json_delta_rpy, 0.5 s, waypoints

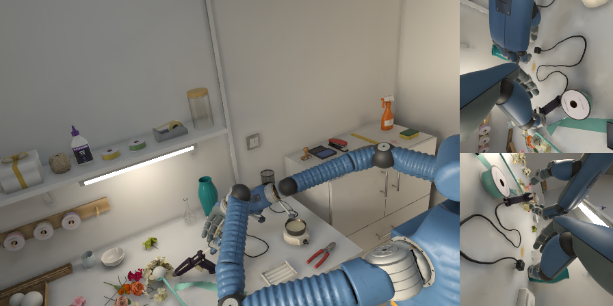R 798 404 117, 70 12 -70, 5 98 21, 57, tips 26 33 198, 37 117 199, 7 116 199, -22 118 194. L 659 590 142, 3 61 -79, -90 36 24, 68, tips 27 -28 198, 37 -121 200, 7 -122 199, -22 -123 194. Camera -441 898 1082, 84 -34 -43, -44 -89 -15

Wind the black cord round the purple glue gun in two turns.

{"right": {"position": {"x": -0.6, "y": -0.8, "z": -27.6}, "rotation": {"roll": -0.1, "pitch": 0.0, "yaw": 0.0}, "thumb": {"thumb_x": 0.0, "thumb_y": -0.1, "thumb_z": -0.6}, "middle": {"middle_x": 0.0, "middle_y": 0.2, "middle_z": 0.1}, "ring": {"ring_x": 0.0, "ring_y": -0.1, "ring_z": 0.0}}, "left": {"position": {"x": -1.0, "y": -0.7, "z": -27.9}, "grip": 0.45, "thumb": {"thumb_x": 0.0, "thumb_y": 0.3, "thumb_z": 0.0}, "index": {"index_x": 0.0, "index_y": -0.1, "index_z": 0.0}, "middle": {"middle_x": 0.0, "middle_y": -0.2, "middle_z": 0.0}, "ring": {"ring_x": 0.0, "ring_y": 0.2, "ring_z": 0.0}}}
